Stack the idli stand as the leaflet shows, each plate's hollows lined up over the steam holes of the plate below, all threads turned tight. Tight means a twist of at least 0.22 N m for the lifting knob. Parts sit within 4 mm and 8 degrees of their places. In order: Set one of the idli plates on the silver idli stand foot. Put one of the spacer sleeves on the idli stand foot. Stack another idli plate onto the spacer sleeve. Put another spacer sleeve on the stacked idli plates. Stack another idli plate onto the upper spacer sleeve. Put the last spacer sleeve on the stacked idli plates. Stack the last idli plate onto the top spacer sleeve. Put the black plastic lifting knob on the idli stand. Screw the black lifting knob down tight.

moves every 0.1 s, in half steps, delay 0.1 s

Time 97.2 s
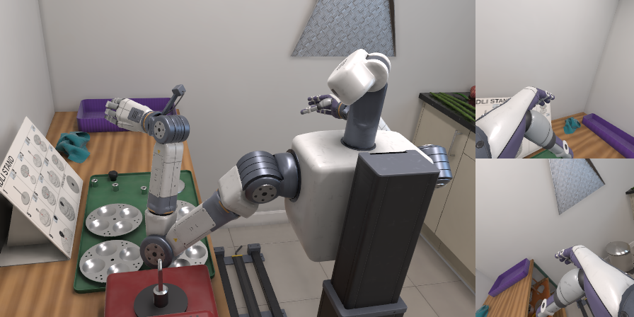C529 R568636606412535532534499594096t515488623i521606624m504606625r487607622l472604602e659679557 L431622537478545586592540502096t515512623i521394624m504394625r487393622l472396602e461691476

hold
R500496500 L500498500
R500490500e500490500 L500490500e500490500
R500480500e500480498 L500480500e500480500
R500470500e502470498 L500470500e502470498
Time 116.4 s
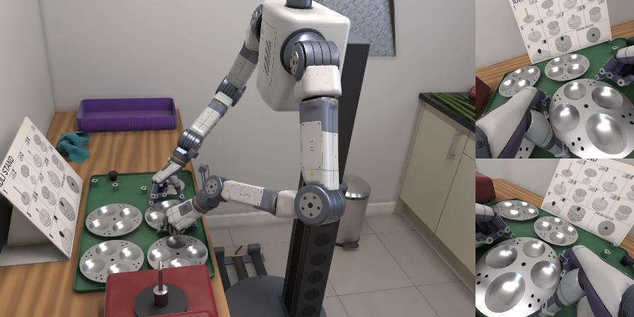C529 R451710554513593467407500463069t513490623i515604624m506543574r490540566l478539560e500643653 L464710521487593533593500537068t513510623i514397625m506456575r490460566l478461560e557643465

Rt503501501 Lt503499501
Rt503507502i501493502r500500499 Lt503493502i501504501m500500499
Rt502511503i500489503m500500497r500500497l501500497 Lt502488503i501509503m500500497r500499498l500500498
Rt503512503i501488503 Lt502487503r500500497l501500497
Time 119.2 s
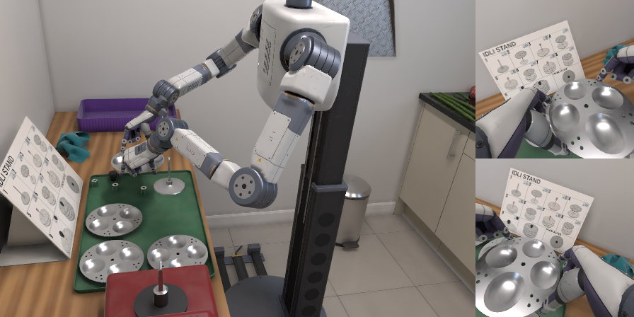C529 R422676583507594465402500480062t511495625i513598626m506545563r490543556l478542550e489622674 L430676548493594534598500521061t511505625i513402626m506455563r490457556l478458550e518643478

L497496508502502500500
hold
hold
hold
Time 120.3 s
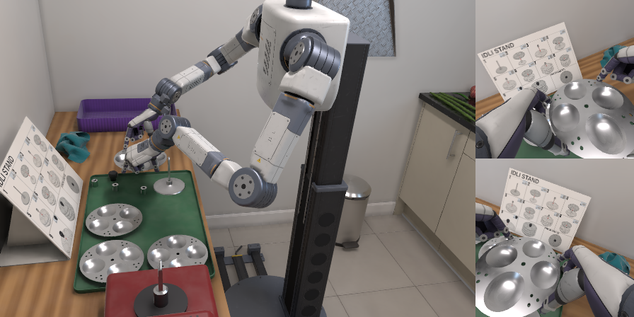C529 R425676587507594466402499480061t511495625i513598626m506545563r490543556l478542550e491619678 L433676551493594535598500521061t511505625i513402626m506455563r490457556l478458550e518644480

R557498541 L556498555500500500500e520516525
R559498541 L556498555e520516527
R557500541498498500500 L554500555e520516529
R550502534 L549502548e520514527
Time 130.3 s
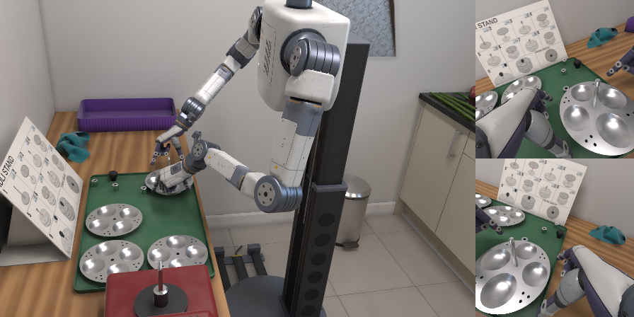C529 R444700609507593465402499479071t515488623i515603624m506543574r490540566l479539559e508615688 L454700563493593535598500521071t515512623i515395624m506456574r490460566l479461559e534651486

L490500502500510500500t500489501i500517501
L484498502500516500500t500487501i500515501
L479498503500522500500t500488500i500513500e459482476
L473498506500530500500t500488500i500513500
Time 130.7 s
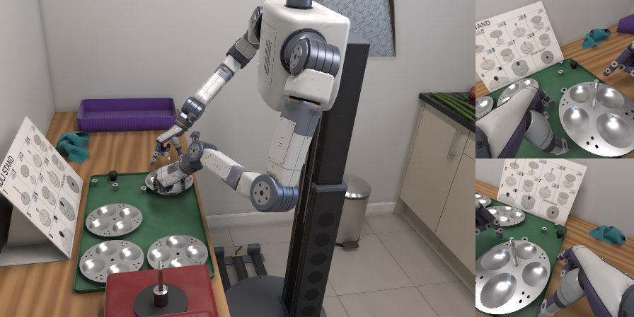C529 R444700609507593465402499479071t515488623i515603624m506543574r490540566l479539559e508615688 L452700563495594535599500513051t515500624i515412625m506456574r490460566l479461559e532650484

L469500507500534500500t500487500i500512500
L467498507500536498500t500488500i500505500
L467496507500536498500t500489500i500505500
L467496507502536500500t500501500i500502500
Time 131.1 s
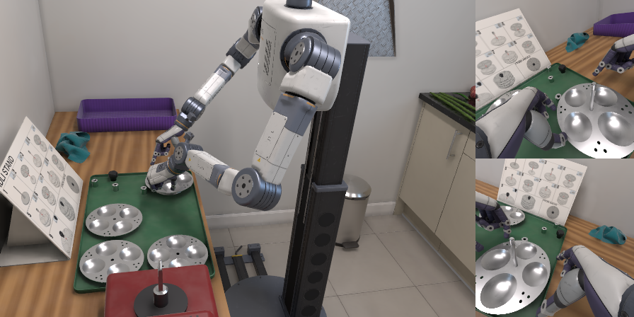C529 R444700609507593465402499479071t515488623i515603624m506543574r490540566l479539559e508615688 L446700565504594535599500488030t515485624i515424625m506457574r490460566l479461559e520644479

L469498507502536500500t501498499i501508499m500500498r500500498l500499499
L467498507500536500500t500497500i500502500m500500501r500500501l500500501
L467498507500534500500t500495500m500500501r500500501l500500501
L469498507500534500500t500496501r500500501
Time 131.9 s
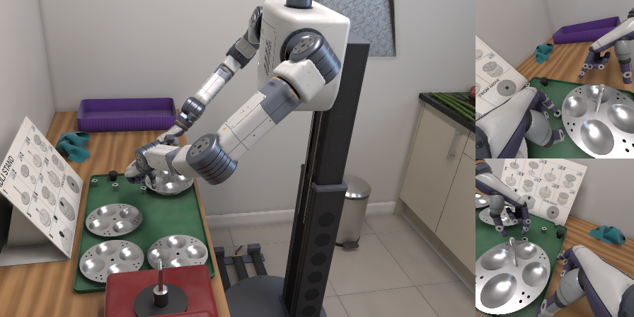C529 R444700609507593465402499479071t515488623i515603624m506543574r490540566l479539559e508615688 L433699568521594528581499441022t515479624i515428626m506456574r490460566l479461560e491625479

L470498510500534500500e474494549
L474496510502532500500e482500550
L478496509502528500500
L485498506500520500500
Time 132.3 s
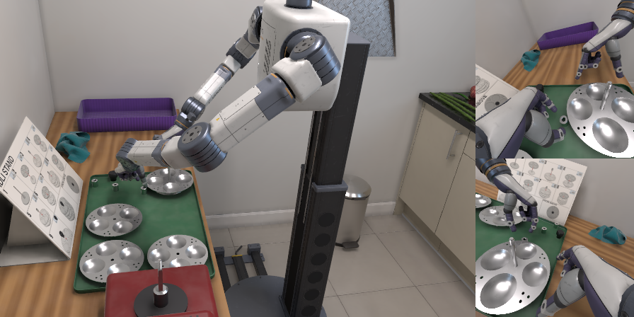C529 R444700609507593465402499479071t515488623i515603624m506543574r490540566l479539559e508615688 L427699569527593523565500424021t515478625i515428625m506456574r490460566l479461560e485622489

L490498502500512500500
L496500501500506500500
hold
hold
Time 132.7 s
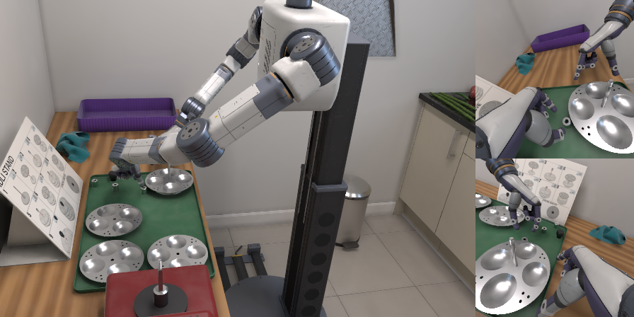C529 R444700609507593465402499479071t515488623i515603624m506543574r490540566l479539559e508615688 L425699570529593521558500419021t515478625i515428625m506456574r490460566l479461560e483622495

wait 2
L502510500
L506520503
L511530508
L511532510
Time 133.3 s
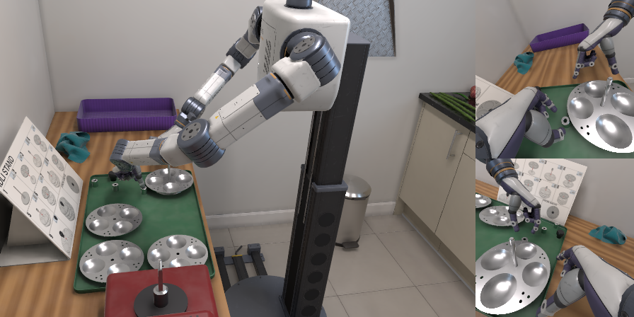C529 R444700609507593465402499479071t515488623i515603624m506543574r490540566l479539559e508615688 L426701570529593521558500419021t515478625i515428625m506456574r490460566l479461560e484623496

L511532508
L507524505
L506520503
L504518503
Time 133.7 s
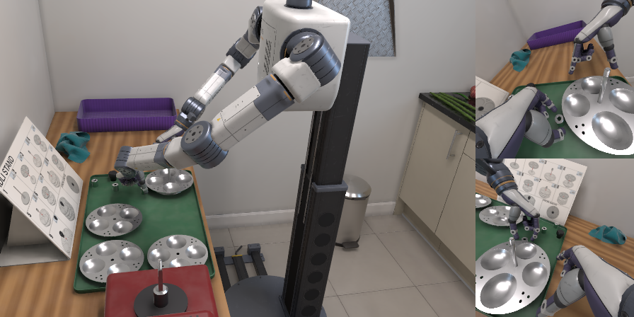C529 R444700609507593465402499479071t515488623i515603624m506543574r490540566l479539559e508615688 L428707572529593521558500419021t515478625i515428625m506456574r490460566l479461560e486626500

hold
hold
L500500500
hold
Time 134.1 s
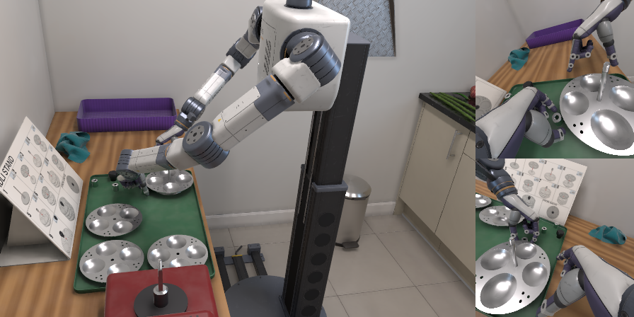C529 R444700609507593465402499479071t515488623i515603624m506543574r490540566l479539559e508615688 L428709572529593521558500419021t515478625i515428625m506456574r490460566l479461560e486627502

Lt500494500i500505500
hold
Li500505500
Lt500495500i500505500
Lt500495500i500505500
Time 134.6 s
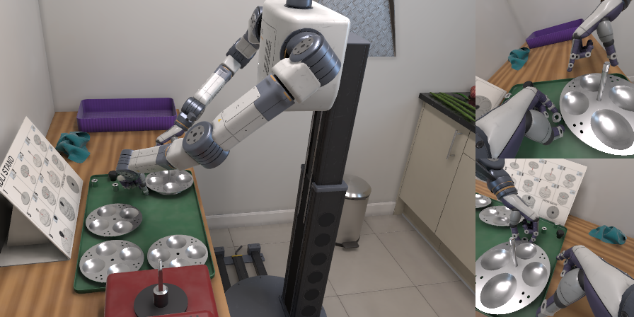C529 R444700609507593465402499479071t515488623i515603624m506543574r490540566l479539559e508615688 L428709572529593521558500419013t515472625i515433626m506456574r490460566l479461560e486627502

Li500506500
Lt500495500i500506500
Lt500497499i500503499
Lt501492497i501508497m500501499r500500498l500499498
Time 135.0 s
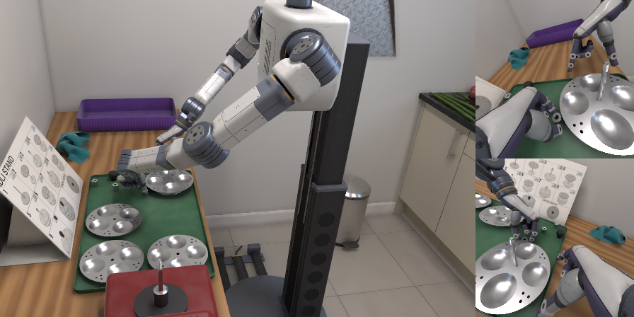C529 R444700609507593465402499479071t515488623i515603624m506543574r490540566l479539559e508615688 L428709572529593521559500419008t515469625i515437626m506456574r490460566l479461560e486627502

Lt501486495i502512495m500500497r500500497l501500497
Lt501485495i502514495
Li502513496m500500497r500500497l501499497
Lm500500497r500500497l501499497
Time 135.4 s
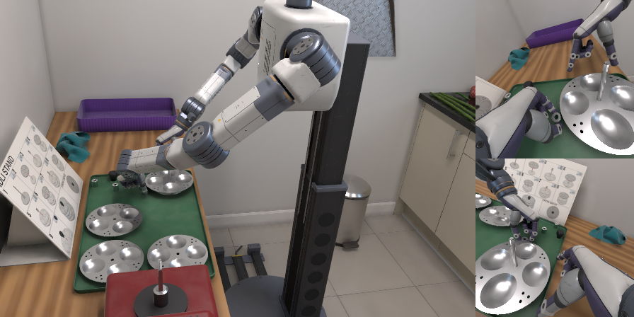C529 R444700609507593465402499479071t515488623i515603624m506543574r490540566l479539559e508615688 L428709572529593521559500419006t514468624i515438625m506456571r490460563l479461557e486627502

Lm500500497
Lt502487496m500500497r500500497l500500498
L500498500
L496492497t503487496m500500497r500499497l500500498
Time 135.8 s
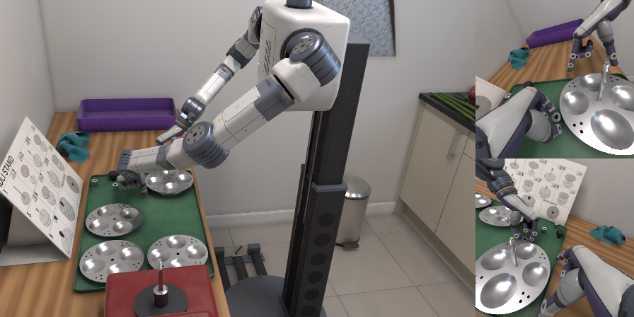C529 R444700609507593465402499479071t515488623i515603624m506543574r490540566l479539559e508615688 L428709572529593521559500419006t514468624i515438625m506456568r490460560l479460554e486627502

L493482495
L494464497
L504448503500496500500m500500497r499499498l500499499
L524436514500486500500e491468428
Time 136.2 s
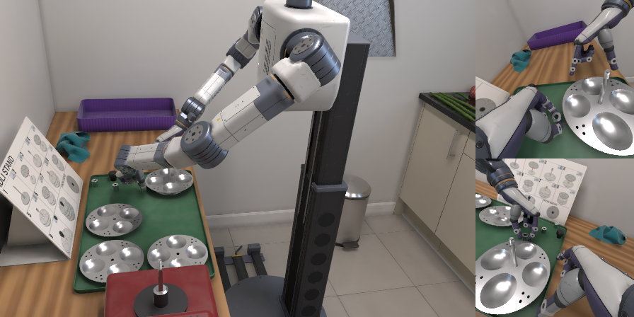C529 R444700609507593465402499479071t515488623i515603624m506543574r490540566l479539559e508615688 L427704572529593521559500419006t515468624i515438625m506456566r490459558l479460552e486625499

L543432527500478500500e491460424
L557430535500474500500e502474436
L561430539502472498500m500499499r500498499l500499499e511492451
L559430539502472498500e517504466
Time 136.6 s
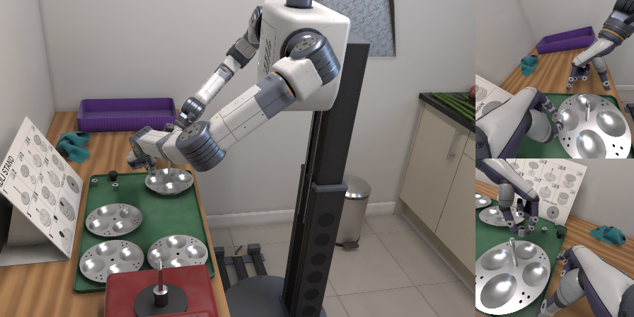C529 R444700608507593465402499479071t515488623i515603624m506543574r490540566l479539559e508615688 L436690577525594524570500429006t515468624i515438625m506456563r490459557l478459552e484619484

L553434536500472498500
L546444531500476500500
L535458523500480500500
L520484513500488500500
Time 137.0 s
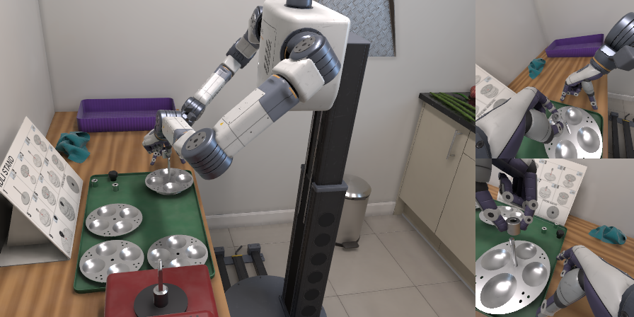C529 R444700609507593465402499479071t515488623i515603624m506543574r490540566l479539559e508615688 L447677584520594529582500443006t515468624i515438625m506455563r490457556l478458551e488621479

L509506507500494498500
L504512503
hold
hold
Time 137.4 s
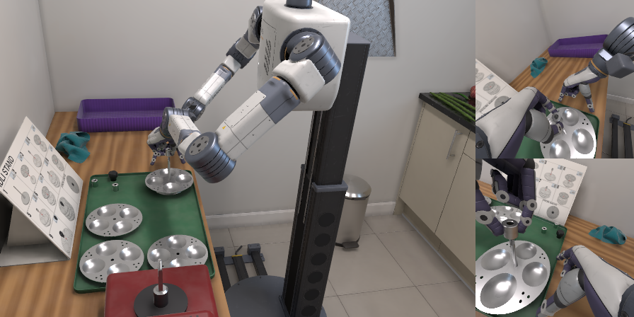C529 R444700609507593465402499479071t515488623i515603624m506543574r490540566l479539559e508615688 L449677585519593530585500447006t515468624i515438625m506455562r490457556l478458551e490624480

L500500500
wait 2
L500502500503500505500
L500504498506500511500
L503508496508500513500
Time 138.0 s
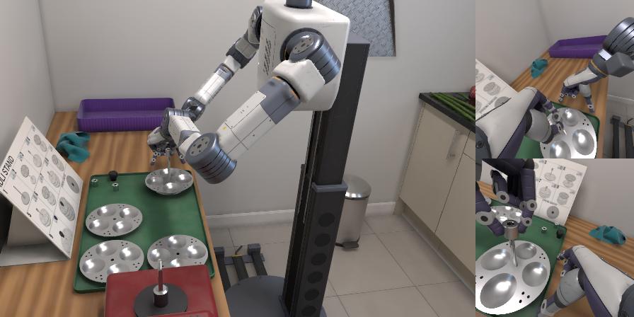C529 R444701609507593465402499479071t515488623i515603624m506543574r490540566l479539559e508615688 L449678585516593532584504447006t515468624i515438625m506455562r490457556l478458551e492625479

L502510498
L502512500
L500512502
L498512500
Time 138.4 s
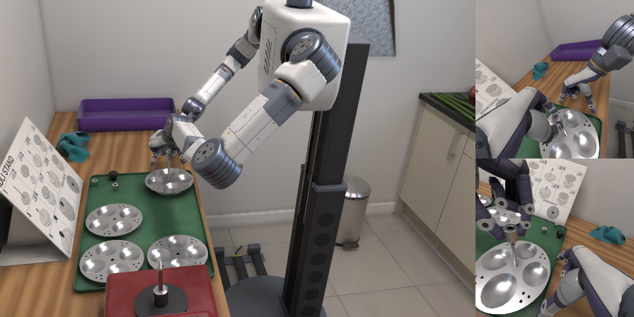C529 R444700608507593465402499479071t515488623i515603624m506543574r490540566l479539559e508615688 L449679585513593534584508447006t515468624i515438625m506455562r490457556l478458551e494627479

L498508500
hold
hold
L500514500
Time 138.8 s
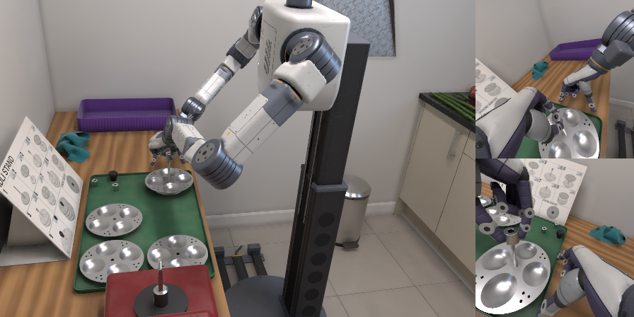C529 R444700609507593465402499479071t515488623i515603624m506543574r490540566l479539559e508615688 L449681585513593534584508447006t515468624i515438625m506455562r490457556l478458551e495628479

L500528500
L500542500
L500548500
L500554500
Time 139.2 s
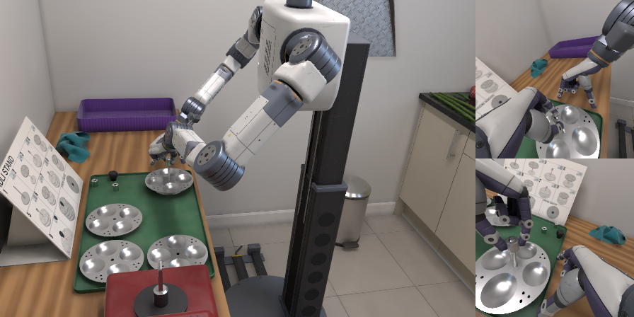C529 R444700609507593465402499479071t515488623i515603624m506543574r490540566l479539559e508615688 L449687585513593534584508447006t516468624i515438625m506455562r490457556l478458551e496630480

L500554500e506512515
L500552500e504510515
L500544500
L500534500
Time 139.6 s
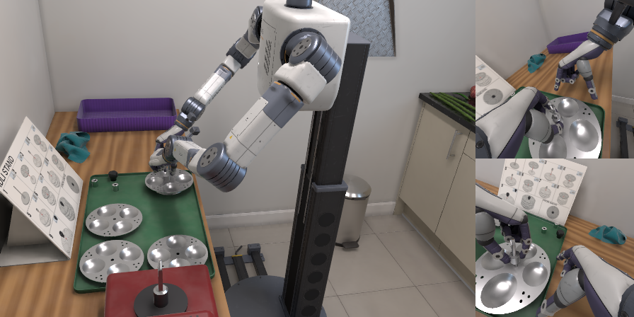C529 R444700609507593465402499479071t515488623i515603624m506543574r490540566l479539559e508615688 L449698585513593534584508447006t516468624i515438625m506455562r490457556l478458551e497632483

L500520500
L500510500
hold
hold
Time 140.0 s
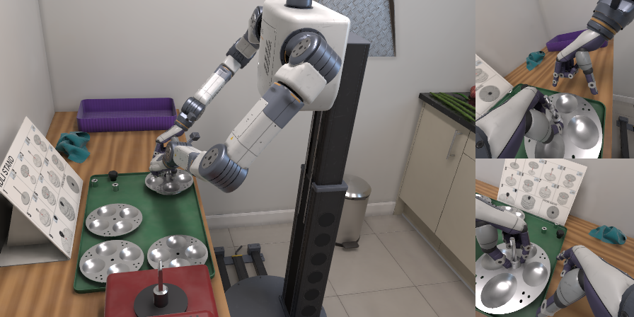C529 R444700609507593465402499479071t515488623i515603624m506543574r490540566l479539559e508615688 L449702585513593534584508447006t516468624i515438625m506455562r490457556l478458551e498634485

hold
Lt500494498i501507498
Lt500499500i500501500
Lt500502500i500498500
Lt501504500i500496500
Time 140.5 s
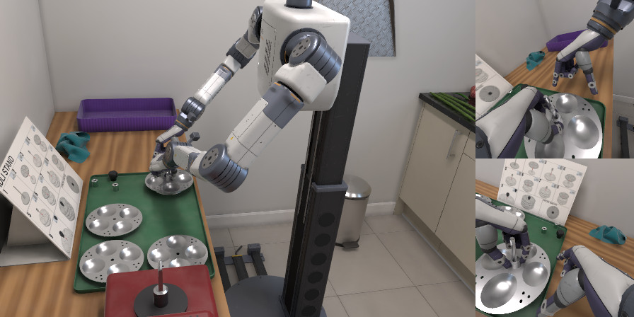C529 R444700609507593465402499479071t515488623i515603624m506543574r490540566l479539559e508615688 L449702585513593534584508447007t515469624i515438625m506455562r490457556l478458551e498634485

Lt500509500i500491500m500500502r500501502l500501501
Lt500509500i500491500m500503504r500503503l501503503
Li500494500m500501506r500501505l500501504
Lm500500506r500501504l500501503
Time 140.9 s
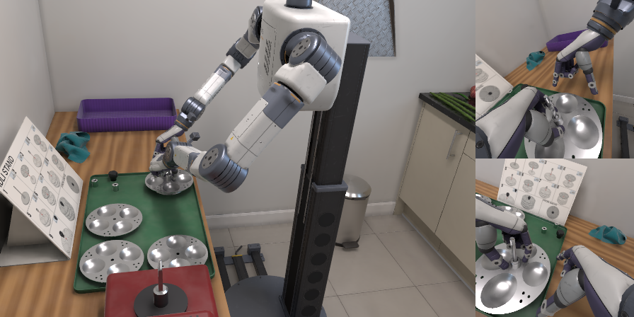C529 R444700609507593465402499479071t515488623i515603624m506543574r490540566l479539559e508615688 L449702585513593534584508447020t515477624i515429625m506456565r490459558l478460553e498634485

Lt500501500m500500506r500499505l501501506
Lm500500506r500501505
hold
Lr500501503
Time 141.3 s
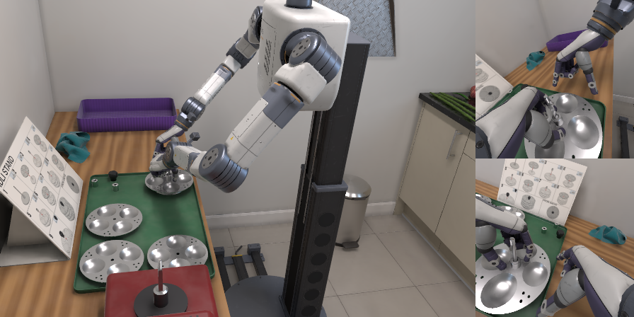C529 R444700609507593465402499479071t515488623i515603624m506543574r490540566l479539559e508615688 L449702585513593534584508447022t515479624i515428625m506457572r490459563l479461558e498634485

hold
hold
R491498493t500503501i500497501 L496494487t500512500i500487500
R478496483t500507502i500493502m500500498r500500498l500500498 L490488472t500524500i500476500
R464496472500502500500t500502501i500498501m500501500r499500500l501500500 L481482453500496500500t500526501i500474500
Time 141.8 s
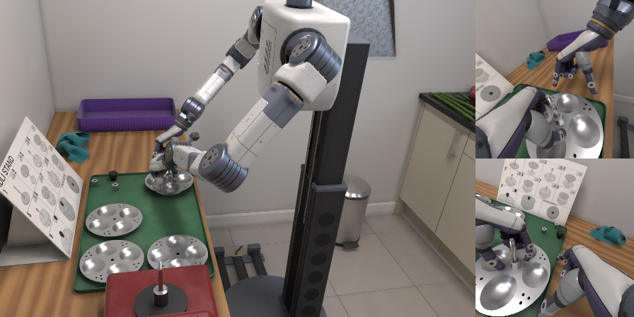C529 R443700608507593465402499479069t515489623i515602625m506543574r490540566l479539559e508615688 L448701583513593534584508447030t515484624i515422626m506456574r490460566l479461559e498633484

R455494463i500502499m500500501r500500501 L475482436500492498500t500520500i500483499
R444492453500502500500l500500501 L468486416500484498500t500510499i500491498
R435490448500504500500e448524458 L463492408500478498500t500504499i500497499
R430488441 L462496401499474496500
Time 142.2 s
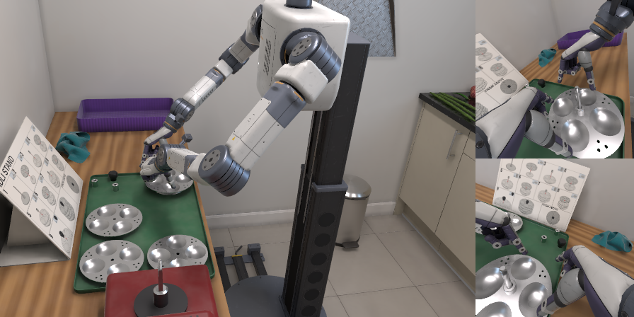C529 R433699600507593464402499480066t515491624i515599626m506543575r490540566l479539559e501620683 L442698569511593535588507454065t515508624i515401626m506456574r490460566l479461559e499630475

R431488437502504500500 L462496401499472496500
R438490430502504500500 L461498399501472496500e523486455
R449492424500504500500 L463500399500472498500e518484458
R462494415500504500500 L461496399498472498500e518484462
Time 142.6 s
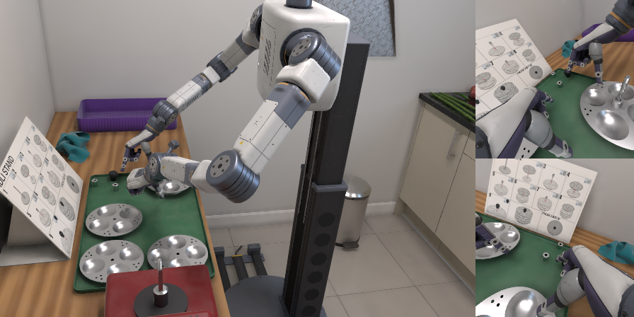C529 R419697586506593465401500483066t515490624i515598626m506543575r490540566l478539560e490625672 L434697549506593537596504472067t515509624i515399625m506456574r490460566l479461559e504628465

R473496409500504500500 L462496401498474498500
R483498409500504500500 L462498401499474496500
R492500408500504502500 L462498401499474496500
R496500408500504502500 L462496401498474498500
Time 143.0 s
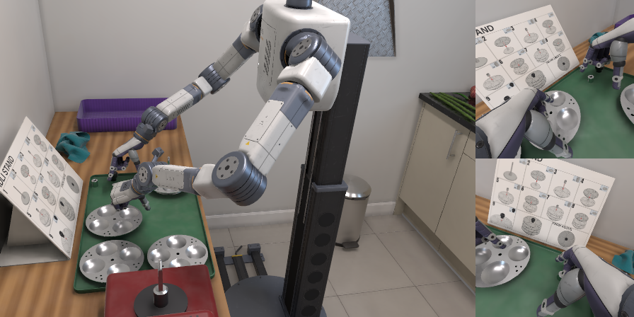C529 R413696567505593464401500486066t515490624i515598626m506543575r490540566l478539560e483632656 L426697528501593536600502491067t515509624i515399625m506456574r490460566l479461559e508624458

R495502412500504500500e485522425 L464498404498474498500
R494514432e487514435 L469510421500478498500
R497526453500502500500e495512451 L475522440500482498500
R500530476 L487528468
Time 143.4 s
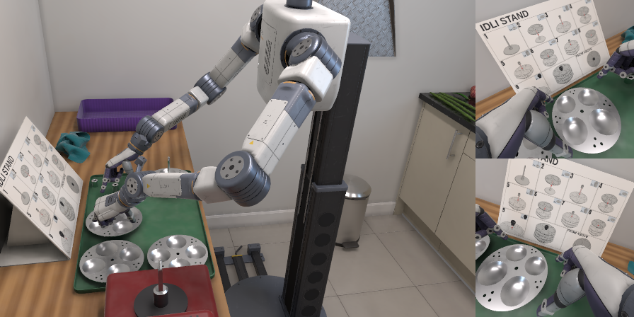C529 R412698551505593464401500488066t515490624i515598626m506543575r490540566l478539560e480637641 L418698509497593536600500508067t515509624i515399625m506456574r490460566l479461559e510622454

R499526494 L496528489
R500516502 L500518500
hold
hold
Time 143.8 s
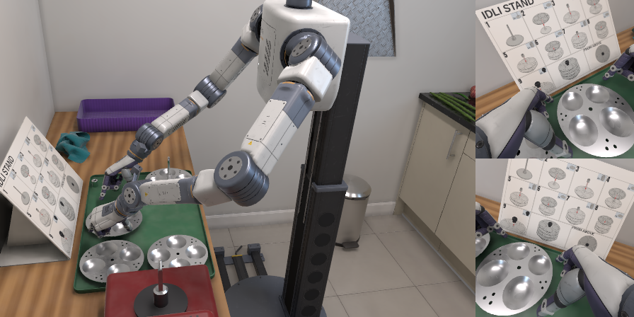C529 R412702549504593464401500488066t515490624i515598626m506543575r490540566l478539560e481639636 L417702507496593536599500511067t515509624i515399625m506456574r490460566l479461559e509623455

hold
hold
R500512498 L499512504
R501524494 L499526506
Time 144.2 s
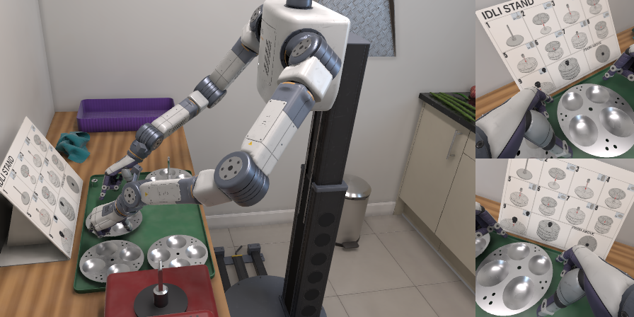C529 R412703549504593464401500488066t515490624i515598626m506543575r490540566l478539560e481639636 L417703507496593536599500511067t515509624i515399625m506456574r490460566l479461559e509623456

R501534492 L501534506
R501534496 L500532502
R501524492 L499524506
R502512488 L498512512
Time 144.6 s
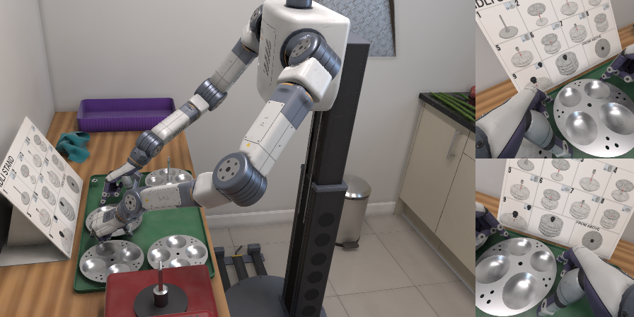C529 R412709548504593464401500488066t515490624i515598626m506543575r490540566l478539560e482641633 L417709508496593536599500511067t515509624i515399625m506456574r490460566l479461559e508626459

R502502484 L500504516
R502500486i500505498 L498500516e497504508
R501500490i500506498 Le495500503
Ri501506498 Lt502498501
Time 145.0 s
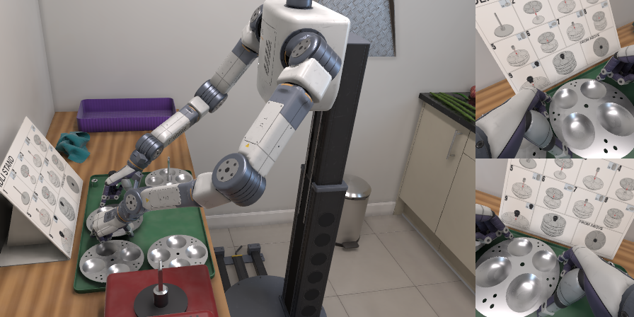C529 R412710546504593464401500489067t514490624i514600625m506543575r490540566l478539560e482641630 L417710510496593535599500511069t513511623i514398625m506456574r490460566l479461559e508627461

L499498506i501498499
Rt502503501i502496500 Lt502490502i501499500
Ri502489501 Lt502489501
Lt502487501i501500500
Rt501502501 Lt503497501i501504501
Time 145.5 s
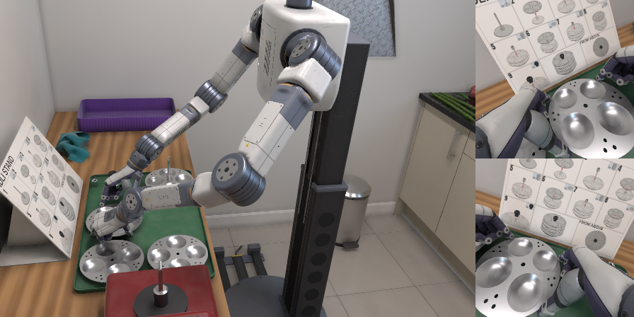C529 R412710546504593464401500489066t514490624i513600625m506543575r490540566l478539560e482641630 L417710510496593535599500511066t512508624i514397624m506456574r490460566l479461559e507627461

Rt501505502i502500501m500500499 Lt504494503i501510503m500500498r500500498l500499498
R505498493t501510502i502496502m500500498r500500498l501500498 Lt504493503i501511503m500500497r500500497l501500497
Rt501512503i501493503m500500497r500500497 Li501511503
Ri502491502m500500497l501500497 Lt504490501m500500497r500500497l501500497
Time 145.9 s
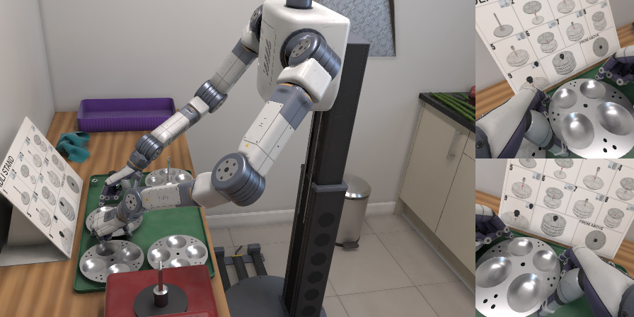C529 R412710546504593465401500489064t512492624i513599625m506543573r490540565l479539559e482641630 L417710510496593535599500511062t511505625i513400625m506456572r490460564l479461557e507627461

Rm500500497r500500497 Lt504491501m500500497r500500497
Rm500500497r500500497l501500497 Lm500500497l500500498
Lm500500497r500500497l500500498
Rm500500497r500500497l500500498
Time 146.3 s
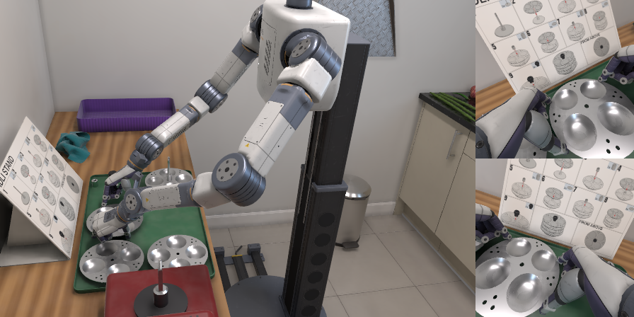C529 R412710546504593465401500489059t511495625i513594627m506543570r490540562l479539556e482641630 L417710510496594535599500511058t510503624i513403626m506456569r490460561l479461555e508627461

Rm500500497r500500497l500500498 Lm500500497r500499497l500499498
R503498490 L499498510
R503488490m500500497r500501497l500501498 L499488510m500500497r500499498l500499498
R505474493 L500474512
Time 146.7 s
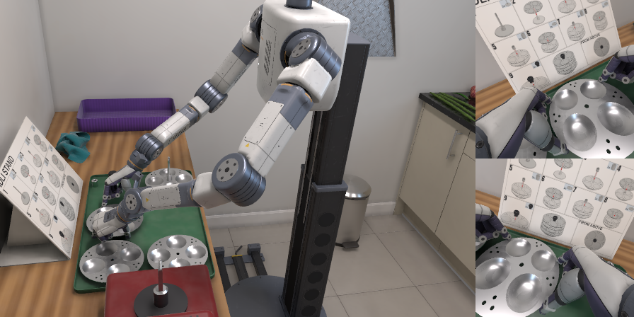C529 R412709546504593465401500489059t511495625i513593627m506543566r491540559l479539553e482641631 L417709510496594535599500511058t510503624i513403626m507456565r490459558l479460552e508627460

R508458499 L503456519502498500500
R513446510500496500500m500501498r499501499l500501499e492486537 L512446530m500499498r499499499l500499499
R522440528500492500500e493480560 L525440546500494500500
R528440543498488500500 L535440564500492500500
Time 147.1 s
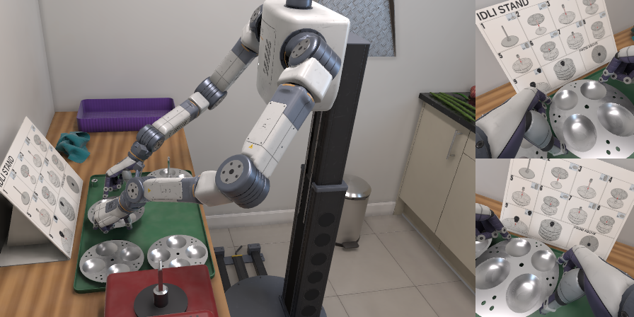C529 R413701548504594465401500488059t511495625i513593627m506544564r490541557l479541552e482640635 L418701512496594535599500513058t509503624i513404626m507455563r490459557l478459551e510626458

R533440551498488500500m500501499r500502499l500501499 L540440573502490500500r500498499l500499500
R534438554498488500500 L542438573502490500500e515514506
R536440554498488500500 L544438573502490500500e509514509
R534442554498486500500 L544440573502492500500e506516517
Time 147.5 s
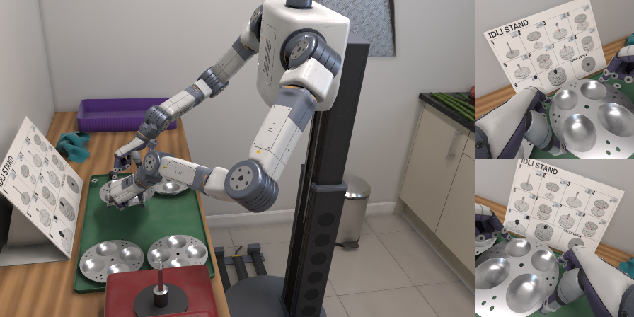C529 R419689561506594465402499481059t511495625i513593627m506545563r490543556l478542551e482635651 L427689525493594534598500521058t509503624i513404626m507455562r490457556l478458551e515629458

R536446556498486500500 L545446578502490500500e502522527
R537450560498486500500 L546450582502490500500
R543462565498486498500 L550462586502490500500
R545472567498486498500 L551470589500490500500
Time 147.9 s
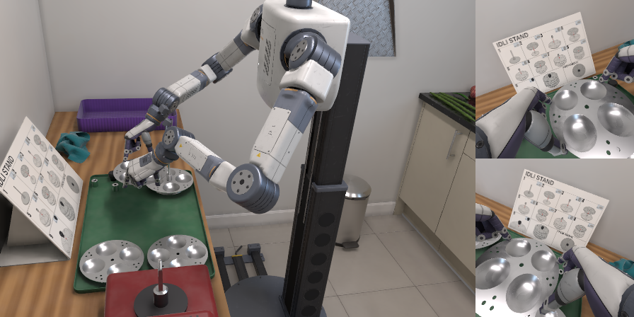C529 R426679574509594466404499473059t511495625i513592627m506545563r490543556l478542551e485625668 L436679539490594534596500528058t509503624i513404626m507455562r490457556l478458551e516633462

R546484568498488498500 L553482591500490500500
R546490570498488500500 L553488591502490500500e498536568
R546494570498488500500 L553494591502490500500e500534571
R545498565498488500500 L548496586502492500500e501532573
